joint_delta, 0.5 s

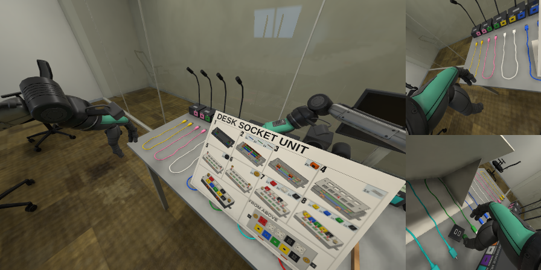R joints 86 51 -76 80 111 -69 -55, 566 -194 908, 0 0 -100, 20 98 0, 55, tips 15 12 125, 24 81 126, 7 82 126, -10 40 66, -21 39 60. L joints 77 84 -57 130 70 -75 47, 457 285 993, -2 1 -100, -100 0 2, 55, tips 15 -12 125, 24 -82 125, 6 -82 125, -10 -40 66, -21 -39 60. Torso joints 218. Base. Head 5 29. Camera 160 9 1280, 79 8 -61, 9 -100 -1

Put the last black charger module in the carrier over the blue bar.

R456508497507485538476500t500500500i500500500m500500500r500500500l500500500 L500500500500500500500501t500500500i500499500m500500500r500500500l500500499 B500500500
